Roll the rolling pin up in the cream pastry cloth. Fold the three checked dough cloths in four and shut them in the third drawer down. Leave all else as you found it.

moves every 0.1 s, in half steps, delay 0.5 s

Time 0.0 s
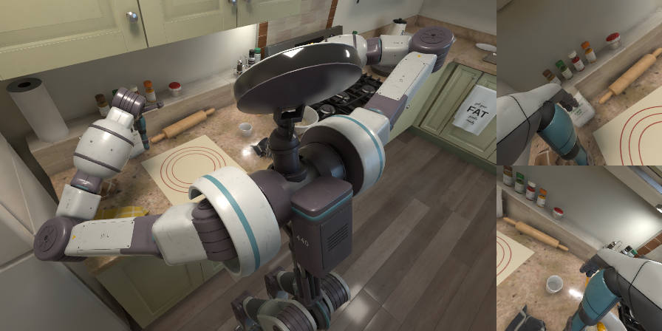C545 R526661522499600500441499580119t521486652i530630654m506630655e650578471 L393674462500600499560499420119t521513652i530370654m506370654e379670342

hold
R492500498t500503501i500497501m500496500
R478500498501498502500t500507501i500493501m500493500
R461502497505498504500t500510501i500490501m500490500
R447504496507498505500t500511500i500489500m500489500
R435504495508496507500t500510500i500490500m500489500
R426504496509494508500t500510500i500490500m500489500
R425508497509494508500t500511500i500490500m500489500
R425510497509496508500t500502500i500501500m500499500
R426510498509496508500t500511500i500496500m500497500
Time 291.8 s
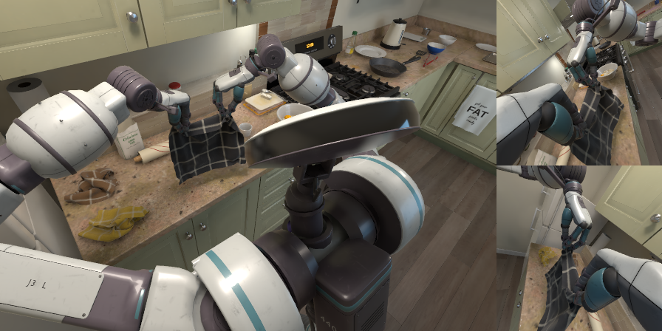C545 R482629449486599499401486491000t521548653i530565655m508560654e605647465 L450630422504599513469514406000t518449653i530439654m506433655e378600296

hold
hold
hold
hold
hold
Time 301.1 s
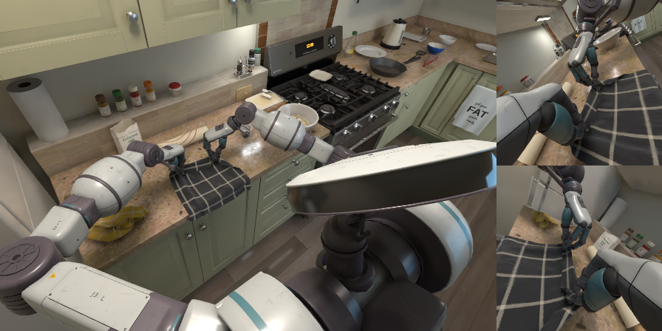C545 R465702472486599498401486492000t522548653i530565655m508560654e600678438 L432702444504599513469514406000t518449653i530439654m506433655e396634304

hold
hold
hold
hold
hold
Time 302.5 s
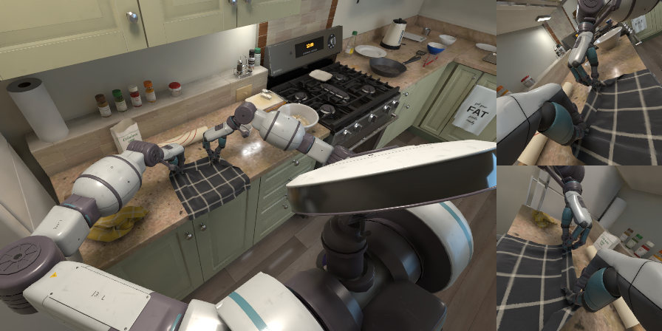C545 R465702472487599499401487492000t522548653i530565655m508560654e600678438 L432702445504599513469514406000t518449653i530439654m506433655e396634305

R476508527503500485500 L484512525485500506500
R479506523502500487500t504535484 L484510525487500505500
R485504518503500489500 L488506519489500504500
R489502513502500492500 L493502513493500504500
R495500507 L497500506
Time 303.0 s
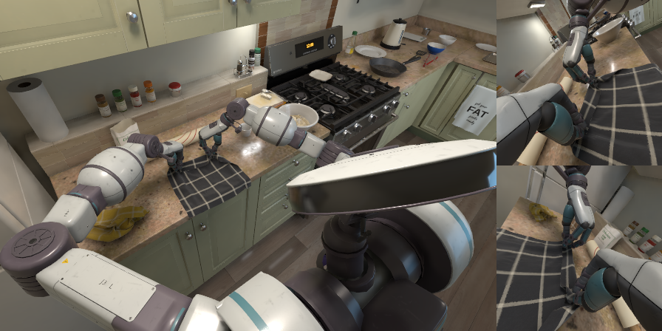C545 R460704478498600499400498492000t522548653i530565655m508560654e588672440 L429704450501600502469502405000t518449653i530439654m506433655e400633315

hold
hold
hold
R500500504t504534484i499477489m499490494 L498502501t508467485
R500500509t503521491i499489494m499500498 L495502503t506481491i499509495m500503496
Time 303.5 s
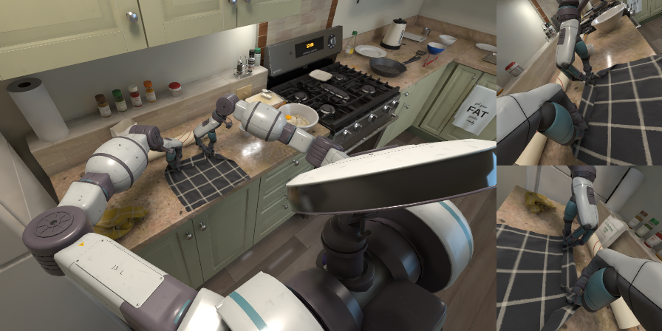C545 R457705483507600500401507492000t522548653i530565655m508560654e579668441 L426706454498600494468494405000t518449653i530439654m506433655e403633323

R500500512t501494499i500512500m499514501 L490502503t504507499i500486500m500486499
R502500515t501475500i501523500m500530502 L489500504t503528501i500469500m500475500e503494505
R503500517t500470501i501529500m501527501 L487500505t504532502i499469501m500479500
R504498519t500476501i500521500m501517500 L485496506t502526501i499476500m500484500
R505502518t500491500i500509500m500510500 L484502504t500510500i500492500
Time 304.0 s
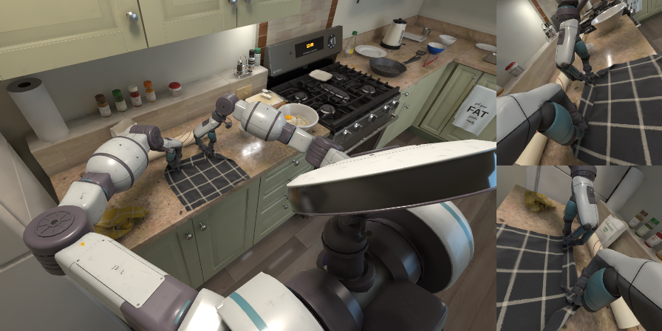C545 R457705483507600501401507492000t521548653i529565655m505559653e579668441 L426706454498600494468494405000t518449653i530439654m506433655e403633323

R504500519 L484500504t500502500
R504496519 L484498504t500499500
R505498520 L483496503
R506496519 L483496503t500499500
R505496518 L483494503
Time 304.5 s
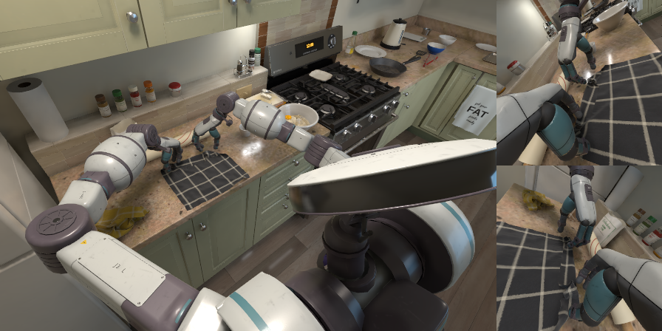C545 R458705487507600500401507491051t522521653i530595655m506590654e578667441 L422706455498600494468494405053t522479653i529405654m506406654e404633324

R507496517 L483496503
R506496515 L485494502
R504498511 L488496502
R502498508 L491496500
hold
